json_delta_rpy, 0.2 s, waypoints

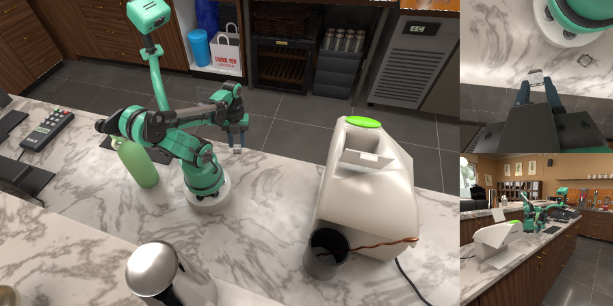R 132 62 95, -8 -16 -98, -88 47 0, 24. Camera -41 -430 700, 18 60 -78, 91 -40 -10

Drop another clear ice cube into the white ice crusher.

{"arm": {"position": {"x": 23.2, "y": -26.8, "z": 44.3}, "rotation": {"roll": -0.2, "pitch": -0.7, "yaw": -2.3}, "grip": 0.00}}
